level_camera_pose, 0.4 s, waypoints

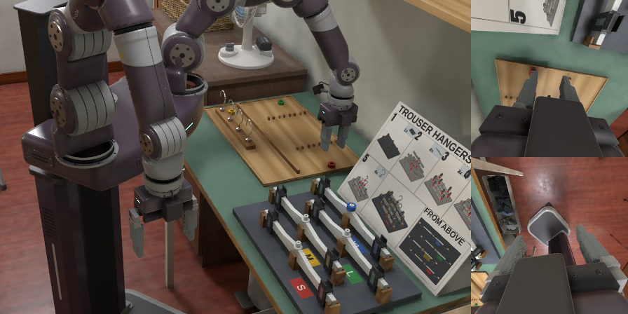R -94 720 840, 0 100 0, -86 0 -52, 94. L 317 812 1381, 0 100 -1, -92 -1 -40, 42. Base. Camera 931, 3 53 85, 100 -6 0
R477680460500600500414500448094 L579703595500600499408499460042 B500500500

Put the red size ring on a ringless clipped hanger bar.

L584716609500600500408500460042
